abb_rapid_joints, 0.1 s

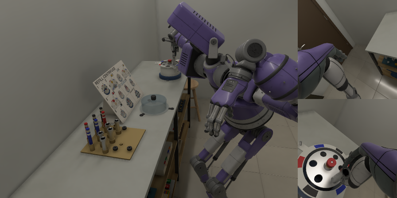R joints -43 47 104 79 41 -92 54, -39 -782 194, -1 0 -100, -51 -86 1, 23, tips 15 27 124, 24 64 125, 7 64 125, -10 43 56. L joints 138 97 -56 129 90 -108 49, 330 400 340, 0 0 -100, -92 -39 0, 96, tips 15 12 123, 21 -106 124, 4 -106 125, -13 -107 122. Torso joints 369. Base. Camera 695 895 731, -25 -86 -45, -95 31 -7
T_ROB_R: MoveAbsJ [-43.5,46.8,104.2,78.8,40.9,-92.5,54.0], vmax, fine, tool0;
T_ROB_R: g_MoveTo 22.5;
T_ROB_R: Set_thumb [15.2,26.6,123.9];
T_ROB_R: Set_index [24.3,63.9,125.0];
T_ROB_R: Set_middle [6.8,64.5,125.4];
T_ROB_R: Set_ring [-10.0,42.8,55.7];
T_ROB_L: MoveAbsJ [138.0,97.1,-56.2,128.9,90.3,-108.5,49.3], vmax, fine, tool0;
T_ROB_L: g_MoveTo 96.0;
T_ROB_L: Set_thumb [15.1,12.0,123.1];
T_ROB_L: Set_index [21.1,-105.7,124.2];
T_ROB_L: Set_middle [4.0,-106.2,125.3];
T_ROB_L: Set_ring [-12.5,-106.9,121.5];
Set_torso [368.5];
Set_base [0.0,0.0,0.0];

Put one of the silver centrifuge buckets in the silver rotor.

T_ROB_R: MoveAbsJ [-42.9,46.7,103.3,78.9,40.7,-92.0,54.3], vmax, fine, tool0;
T_ROB_R: g_MoveTo 7.6;
T_ROB_R: Set_thumb [17.8,49.5,116.1];
T_ROB_R: Set_index [22.0,52.7,121.4];
T_ROB_R: Set_middle [6.3,54.3,121.4];
T_ROB_R: Set_ring [-10.0,42.8,55.6];
Set_base [0.1,-0.1,0.0];
